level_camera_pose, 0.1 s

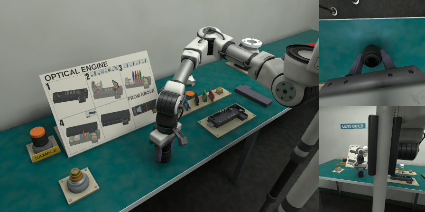R 46 630 560, 0 100 0, -67 0 -74, 49. Base. Camera 657, 3 60 80, 100 -5 0
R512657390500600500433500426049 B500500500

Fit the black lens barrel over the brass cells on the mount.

R511654389500600500439500421044
